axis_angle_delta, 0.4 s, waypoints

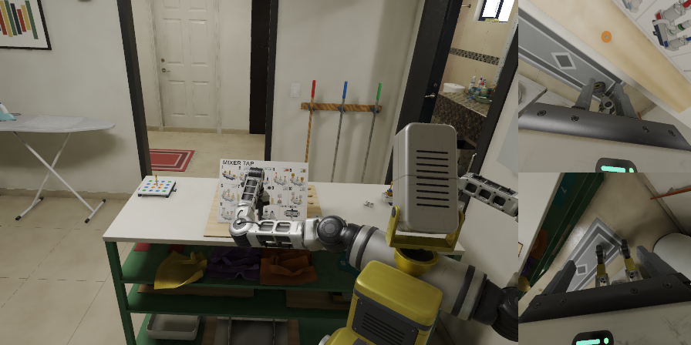R 404 8 263, 0 0 -100, 0 -100 0, 110. L 207 643 120, 0 -1 -100, 87 -50 0, 35. Base. Camera -725 -94 927, 71 55 -44, 62 -78 3

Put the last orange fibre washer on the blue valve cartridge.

right position: 0.0 0.0 0.0
left position: 2.7 7.0 -3.5; rotation: 0.88 -0.48 -0.01 0.4
base: 0.0 0.0 0.0
